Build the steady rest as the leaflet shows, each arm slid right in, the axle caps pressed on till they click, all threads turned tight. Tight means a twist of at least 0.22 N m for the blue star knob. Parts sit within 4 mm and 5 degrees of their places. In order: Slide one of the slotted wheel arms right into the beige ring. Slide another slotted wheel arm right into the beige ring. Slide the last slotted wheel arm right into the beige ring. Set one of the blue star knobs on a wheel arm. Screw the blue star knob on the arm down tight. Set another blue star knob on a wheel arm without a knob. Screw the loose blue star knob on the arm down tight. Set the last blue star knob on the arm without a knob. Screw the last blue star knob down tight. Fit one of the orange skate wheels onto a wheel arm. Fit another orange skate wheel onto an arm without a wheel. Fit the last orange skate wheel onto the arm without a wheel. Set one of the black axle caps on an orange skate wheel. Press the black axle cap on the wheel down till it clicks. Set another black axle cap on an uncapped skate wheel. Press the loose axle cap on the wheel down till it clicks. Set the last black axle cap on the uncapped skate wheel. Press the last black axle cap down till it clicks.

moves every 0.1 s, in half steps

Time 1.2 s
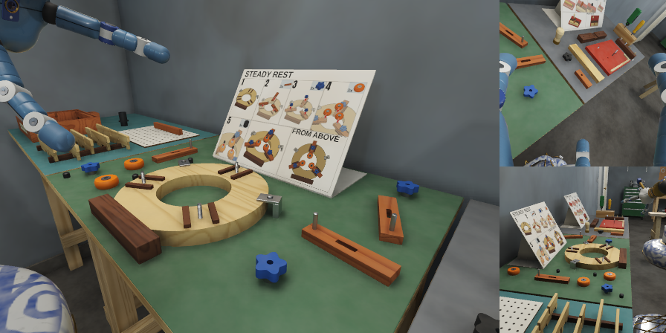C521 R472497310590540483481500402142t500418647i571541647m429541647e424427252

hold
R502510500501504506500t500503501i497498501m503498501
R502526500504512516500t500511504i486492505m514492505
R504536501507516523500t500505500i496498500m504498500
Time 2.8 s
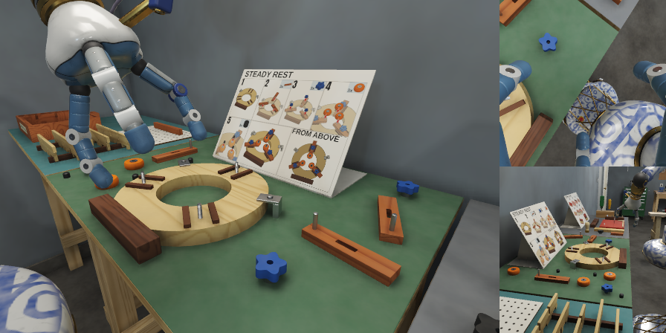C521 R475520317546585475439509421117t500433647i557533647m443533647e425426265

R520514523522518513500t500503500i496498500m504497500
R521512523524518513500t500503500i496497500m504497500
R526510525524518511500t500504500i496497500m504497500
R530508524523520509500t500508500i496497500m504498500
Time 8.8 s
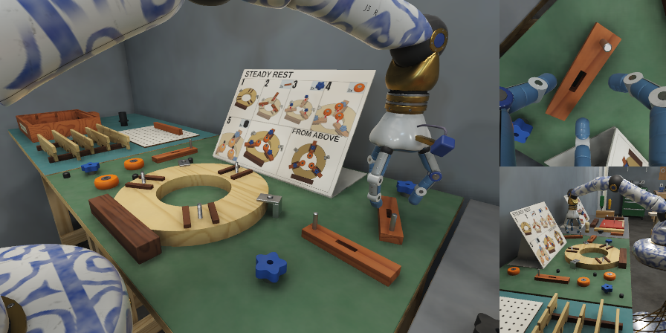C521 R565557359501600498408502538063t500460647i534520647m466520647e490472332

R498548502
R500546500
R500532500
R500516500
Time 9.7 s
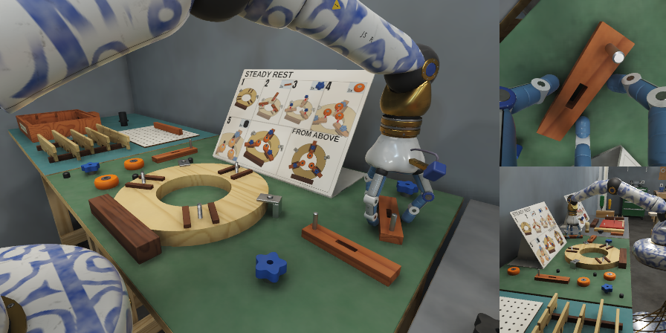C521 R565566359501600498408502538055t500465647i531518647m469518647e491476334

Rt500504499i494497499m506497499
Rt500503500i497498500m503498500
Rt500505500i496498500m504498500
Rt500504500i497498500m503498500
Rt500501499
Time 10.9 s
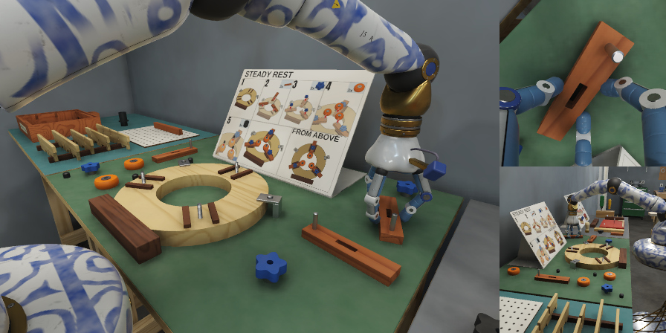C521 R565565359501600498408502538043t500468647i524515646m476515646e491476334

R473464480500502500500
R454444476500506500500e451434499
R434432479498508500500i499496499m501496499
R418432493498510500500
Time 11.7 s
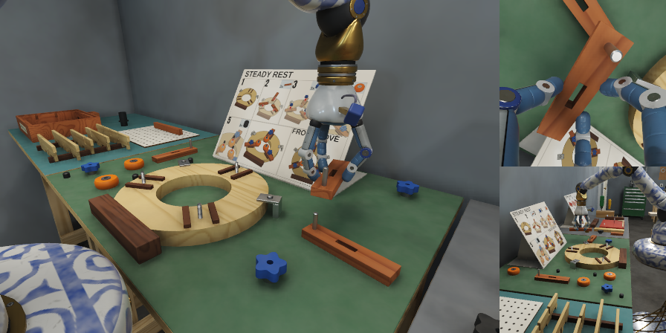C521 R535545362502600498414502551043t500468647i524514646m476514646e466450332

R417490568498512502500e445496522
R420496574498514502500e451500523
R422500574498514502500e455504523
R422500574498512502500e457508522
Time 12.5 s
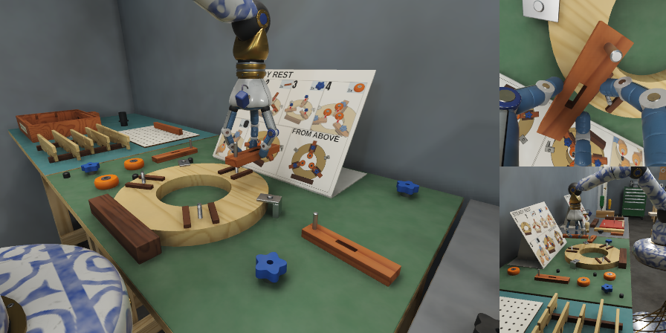C521 R503544392501600497424503565043t500468647i524514646m476514646e446453341

R429508569500510500500
R447522552500508500500
R468534531
R488524512502502502500
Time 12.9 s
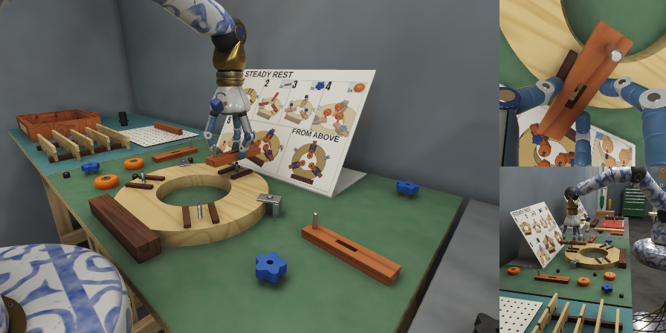C521 R491549404501600497428503570043t500468647i524514646m476514646e441457346

R496508503
hold
hold
R502502498500500498500
R501506496499502494500
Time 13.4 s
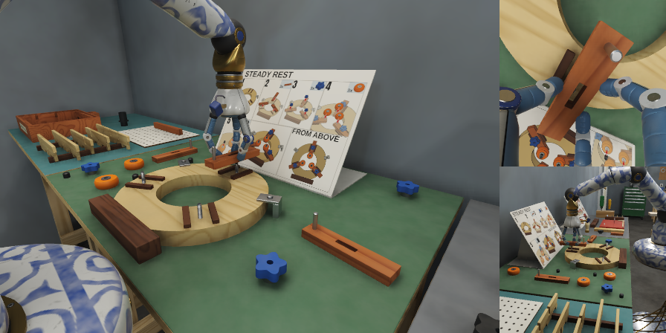C521 R491550404501600498429502570043t500468647i524514646m476514646e441458346

R500508498
R498510500
R500516500
R500522500
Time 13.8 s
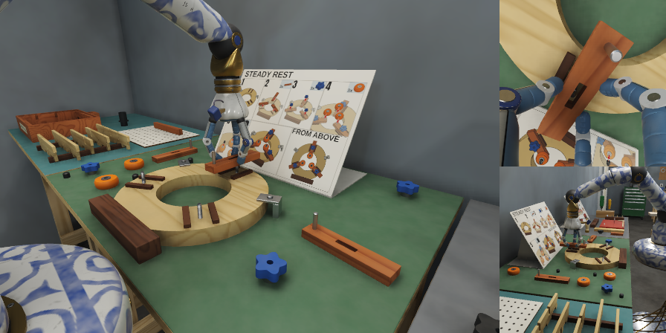C521 R491552403503600497429504571043t500468647i524514646m476514646e440458347

R500524498
R500522498
R497514496e493504505
R495506495e490500501
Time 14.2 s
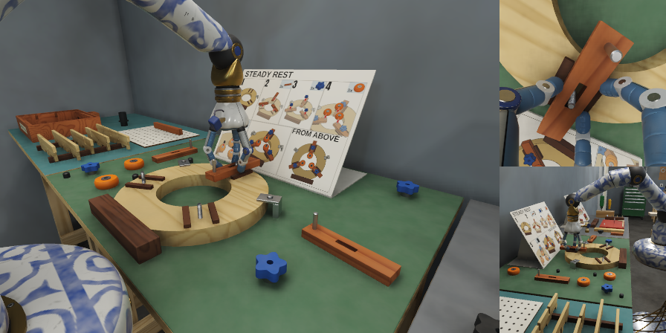C521 R491557403503600497429504570043t500468647i524514646m476514646e440460348

hold
R498500498
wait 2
Rt500503499i500498500m500498500
Rt500501500i500500501m501500500
Rt500499500i501501500m499501500
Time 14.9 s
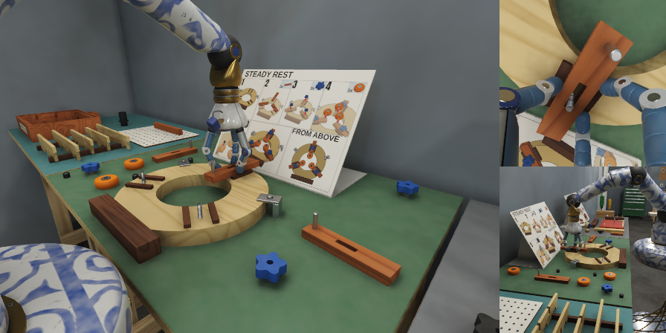C521 R490557403503600497429504571044t500467647i525515646m476514646e439460348

Rt500498500i502501500m498501500
Rt500498500i503501500m497501500
Rt500497500i504502500m496501500
Rt500495499i508504500m491504500
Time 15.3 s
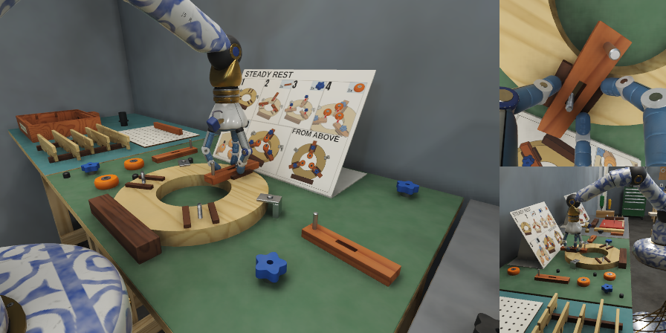C521 R490557403503600497429504571048t500465647i527516646m474515646e439460348

Rm490505500
Rt500498500m490505501
Rm493504501
Rm495503501
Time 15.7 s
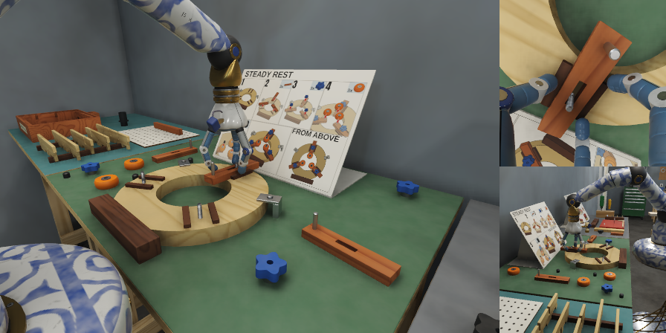C521 R490557403503600497429504571062t500461647i533519646m465520646e439460348

hold
Rm498502501
hold
Rm499501501
R502490498502502500500m500501501
R505470493506506497500
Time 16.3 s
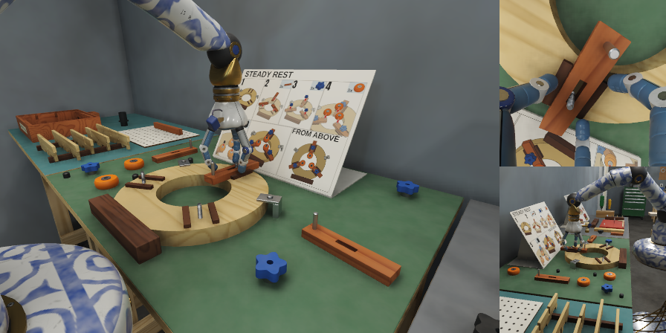C521 R491555402504600499430503571064t500461647i533519646m463521647e439459347

R515454478513514494500m502499500
R530450455527528490500m503498500
R544460437535540487500
R550478426535546487500e490440429
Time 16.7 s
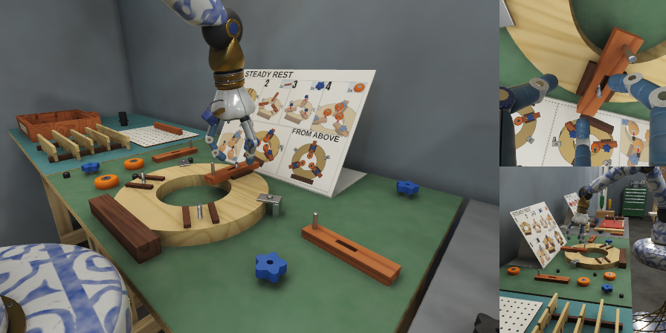C521 R498546392513598517448492585062t500462647i533519646m466520647e437446335

R552492424531548490500
R554498424527552494500
R558500423524554499500
R560502423520556501500
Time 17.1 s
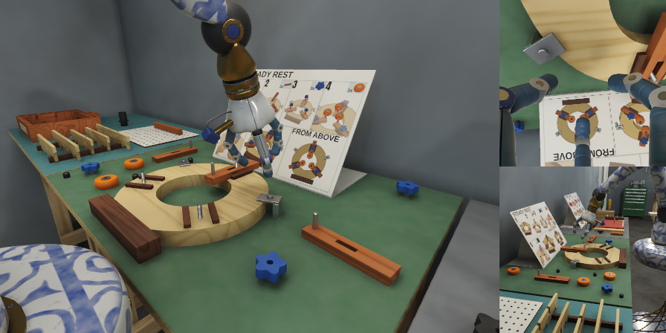C521 R510546376526592529482475595062t500462647i534519646m466520647e440437323

R560502423515556506500
R560500423510558511500e512498498
R560500423504558516500t500499500e510510517
R560500425499556520500e515520532
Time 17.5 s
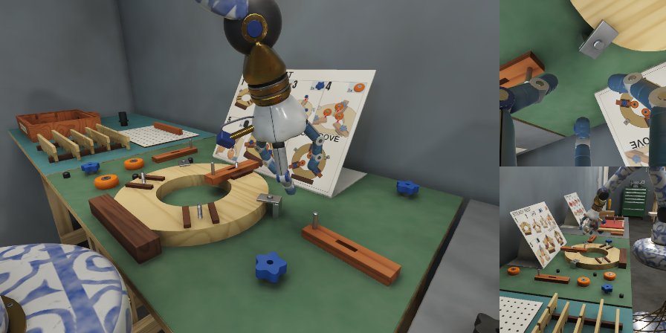C521 R523546359529593524526469591062t500461647i534519646m466520647e443436321

R562500424493554525500e526530543
R560500427490552530500e540540551
R559506429486548532500
R559518431482544533500
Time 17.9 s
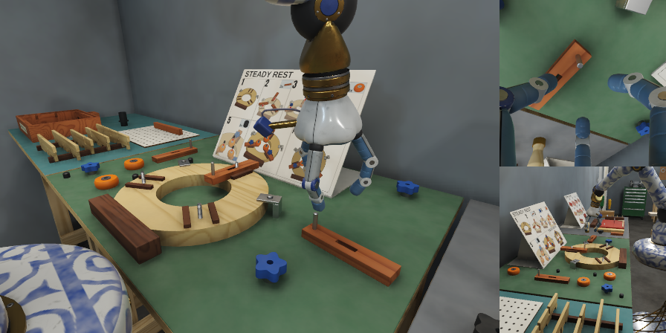C521 R535547343514599508563485576062t500461647i534519646m466520647e452444331

R547530447484538531500
R528538470488528526500
R512532486492516517500
R503518495
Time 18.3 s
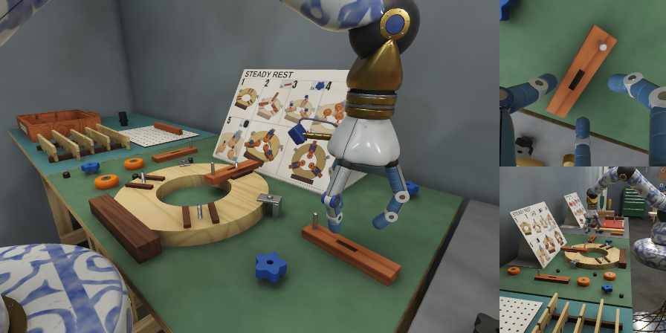C521 R540554336498600499577502564062t500461647i534519646m466520647e466456338

R500504498498502500500
hold
hold
R502512500502498498500
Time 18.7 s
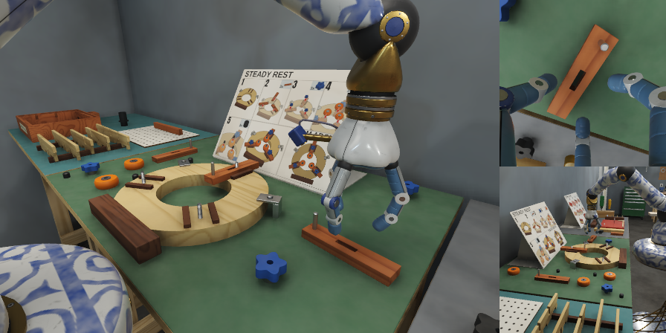C521 R540554336499600498577502564062t500461647i534519646m466520647e466457338

R502526500501498496500
R502540500499500496500e504518514
R500546500e506522515
R500538500e510518511
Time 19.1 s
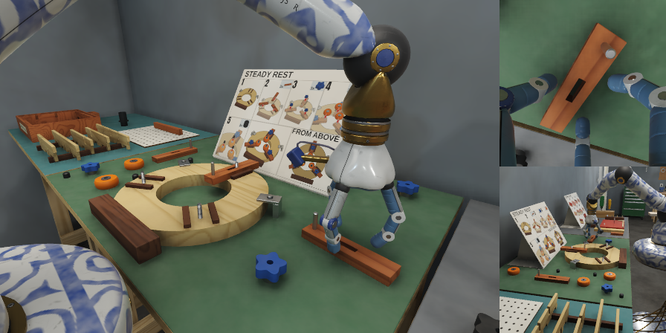C521 R540563336501600498577501564062t500461647i534519646m466520647e468460340

R500526500
R500514500
hold
hold
Rt500503500i498499501m504498500
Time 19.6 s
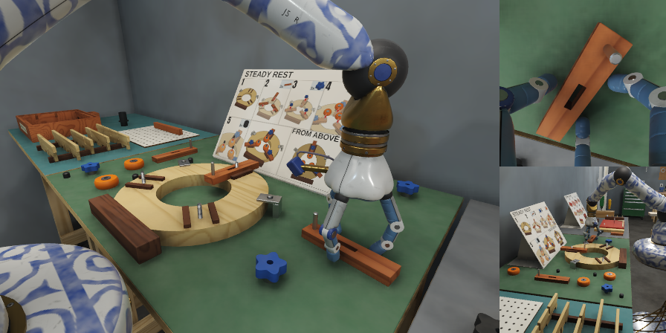C521 R540565336501600498577501564062t500461647i534519646m466520647e469461341

Rt500505500i493496501m506497500
Rt500505500i495497500m505497499
Rt500505500i495497500m506497500
Rt500505500i496498500
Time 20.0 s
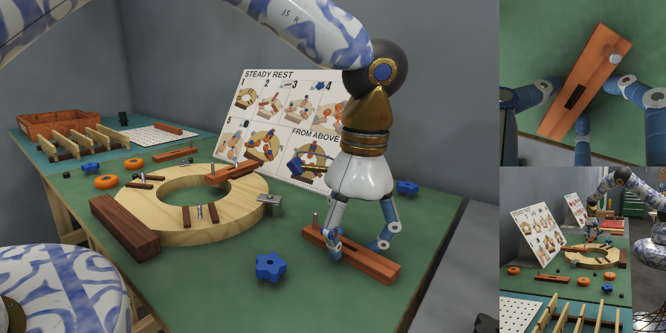C521 R540565336501600498577501564049t500467647i528516647m473516647e469461341

Rt500502499i497498499m503498499
Rt500504499i494496498m505497498
hold
Rt500505499m504497499
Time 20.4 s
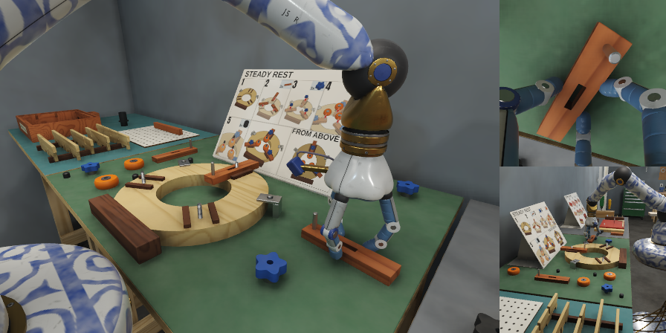C521 R540565336501600498577501564043t500468647i524515646m476515646e469461341

Rt500505499i498498500
Rm501497500
hold
Ri499497499
R498496500
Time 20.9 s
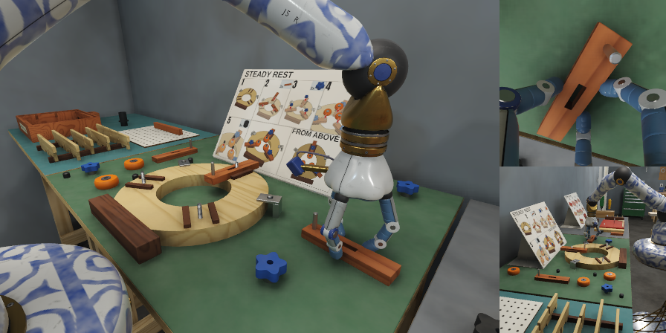C521 R540565336501600498577501564043t500468647i524515646m476515646e469461341

R498478500
R492456501500502500500
R477436505500508500500
R459424512500514500500m501496499e444460490
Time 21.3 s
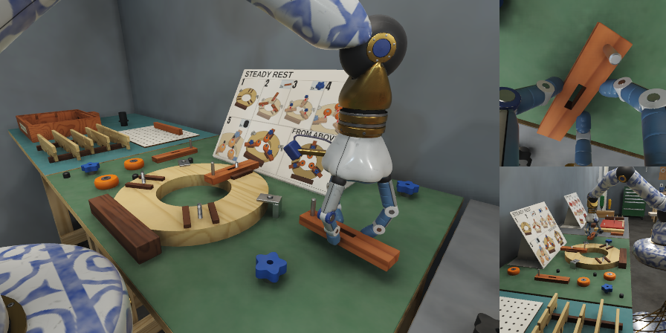C521 R538557337501600498579500562043t500468647i524515646m476515646e464456339

R438430519500516500500e428460492
R420446521498518502500e420462491
R409464525498520502500e416468490
R405478528498520502500e416476490
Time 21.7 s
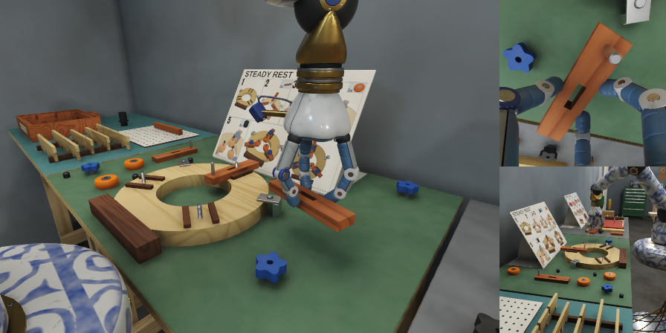C521 R523545342502600499586499551042t500468647i524515646m476514646e447448337

R401490530498520502500i500497500e418482490
R399498531498520502500e417486488
R399500529498520502500e419492485
R401500528498520502500e421496483
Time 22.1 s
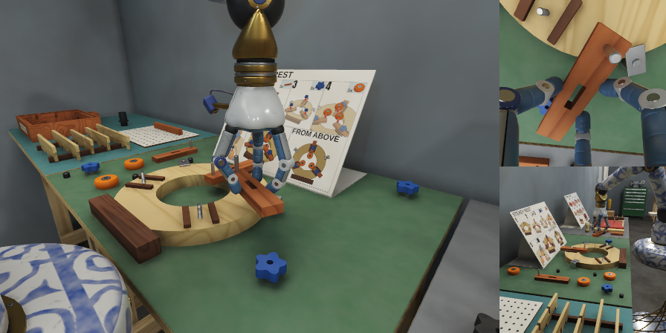C521 R505543347502600499592499540043t500468647i524514646m476514646e429445333

R403504528498518502500e425500482
R411510527498516502500e433504485
R436524519498512502500e457508496
R463532509500508502500e481512507
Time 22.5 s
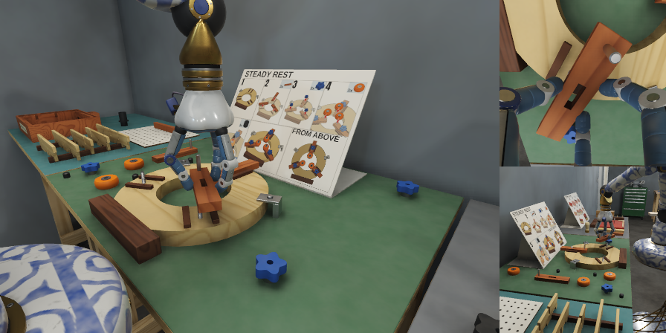C521 R484546354501600498596499526043t500468647i524514646m476514646e415445330

R484524502e495508509
Re501502504
hold
hold
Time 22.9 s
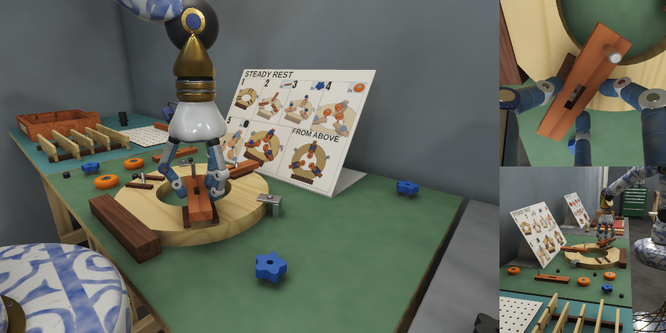C521 R482549354501600498597500525043t500468647i524514646m476514646e414446332

R502502500
R504506499502498500500
R504510499
R502514500502500500500
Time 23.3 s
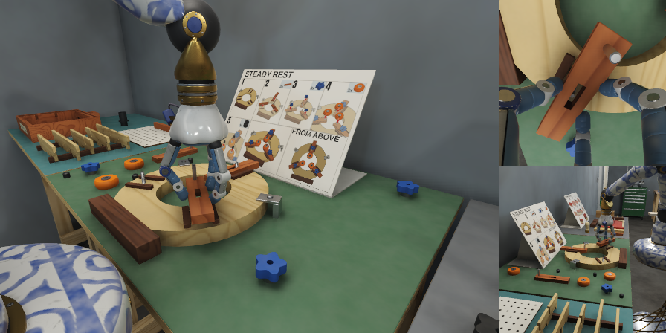C521 R482550354501600499597500526043t500468647i524514646m476514646e415446332

R500522500
R498526502
R499520504
R499512506
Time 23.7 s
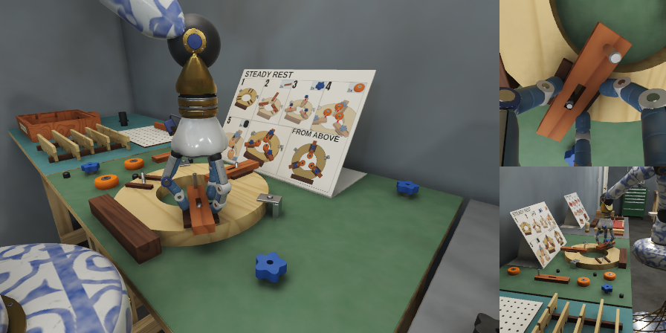C521 R482555354501600499597499526043t500468647i524514646m476514646e416448334

hold
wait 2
Rt500503499i500498500m500498500
Rt500501500i499500500m500499500
Rt500499500i501501500m499501500
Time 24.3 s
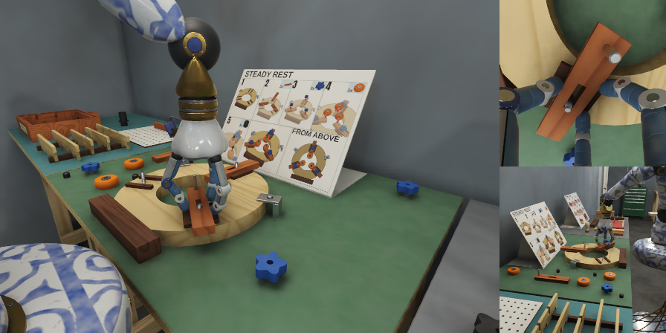C521 R482556355501600500597499526043t500468647i524514646m476514646e416448335

Rt500498500i502501500m498501500
Rt500498500i503501500m498501500
Rt500497500i503501500m497501500
Rt500495500i507504500m493504500
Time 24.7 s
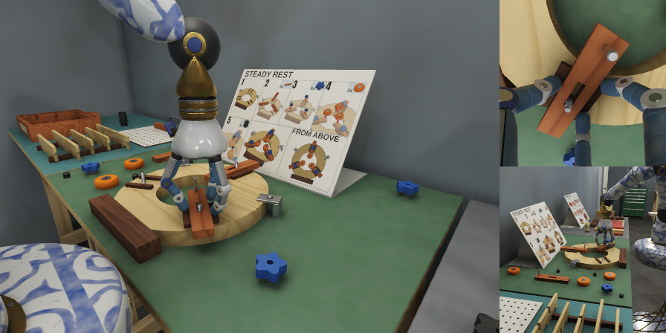C521 R482556355501600500597499526047t500465647i526516646m474515646e416448335

Rt500496500i507503500m493504500
hold
Ri503501500
hold
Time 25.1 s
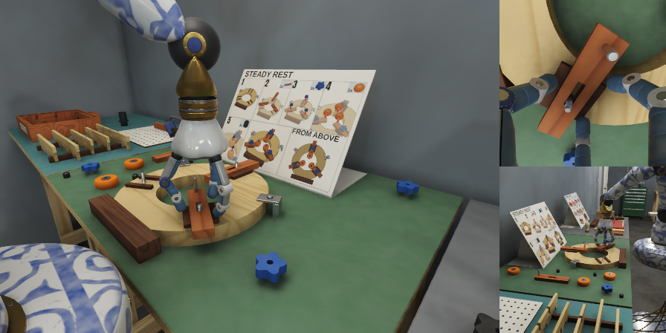C521 R482556355501600500597499526060t500461647i533519646m467519647e416448335

hold
R500480500
R500458500
R500432500e481480468
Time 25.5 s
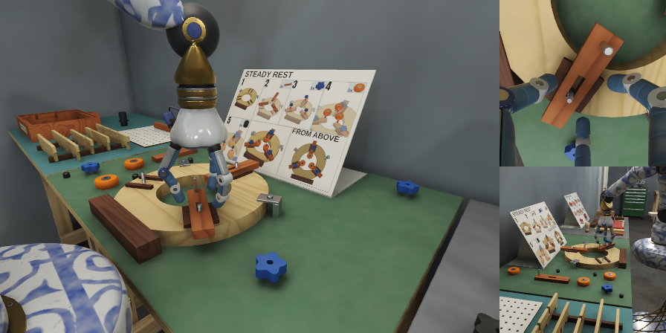C521 R482550355501600500597499526061t500461647i533519646m467519647e415446332

R500418500e479480463
R500426498
R502446498498500500500
R502472500
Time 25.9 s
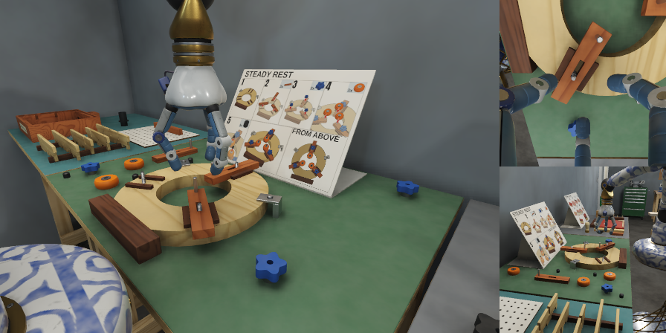C521 R482536355501600500597499526061t500461647i533519646m467519647e412442325

hold
hold
hold
hold
B500503500
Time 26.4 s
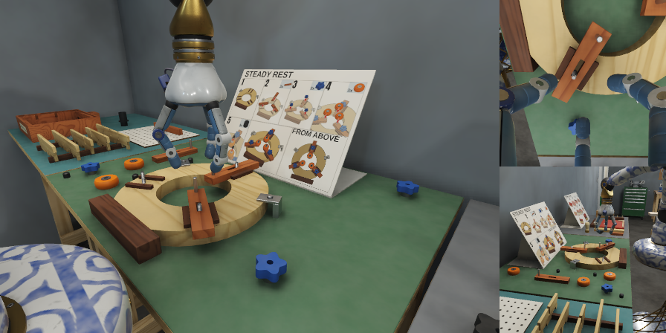C521 R482536355501600500597499526061t500461647i533519646m467519647e412442325

B499508500
B499514500
B498520501
B498525501
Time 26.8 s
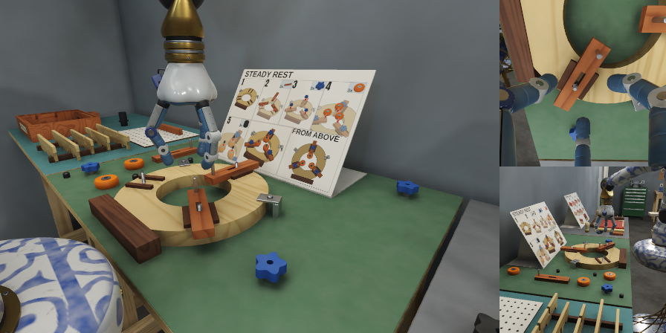C521 R477536360501600500597499526061t500461647i533519646m467519647e408442329

B497530500
R500498500 B497535500
B496539500
B496542500
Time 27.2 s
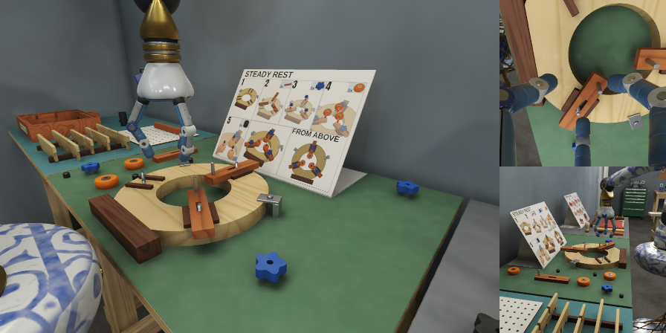C521 R466535368501600500597499526061t500461647i533519646m467519647e397442338

B496544500
B495546500
B495547500
B495547500
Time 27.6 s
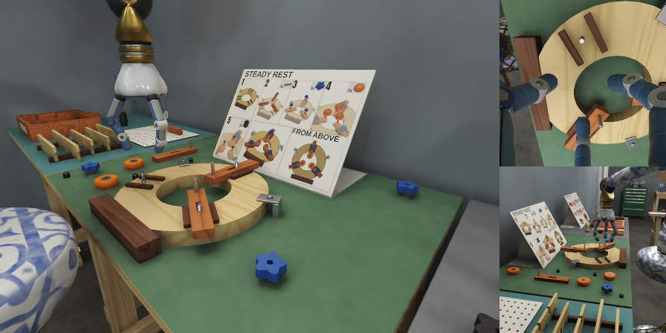C521 R449535382501600500597499526061t500461647i533519646m467519647e381442350

B496547501
B496546501
B496543500
B496541500
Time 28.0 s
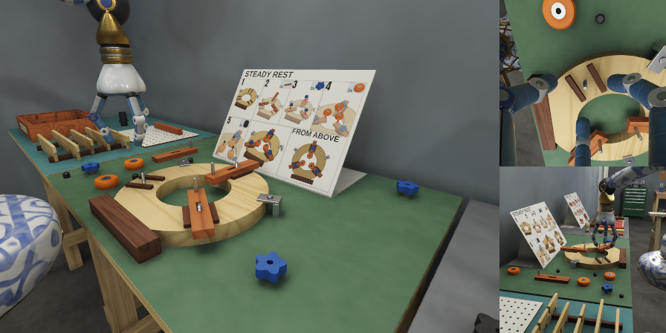C521 R435535394501600500597499526061t500461647i533519646m467519647e366442362

B496537500
B497533500
R502500498 B497528500
B498523500
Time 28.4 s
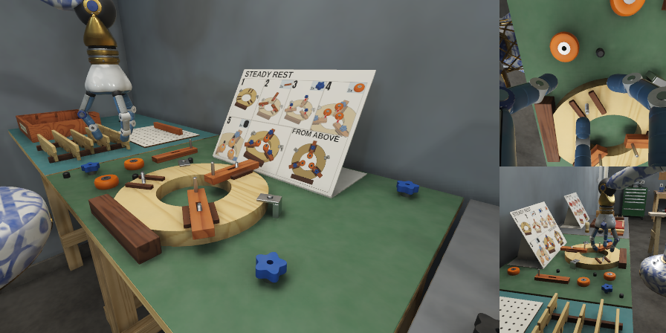C521 R424535403501600499597499526061t500461647i533519646m467519647e355442372

B498518500
B499512500
B499506500
hold
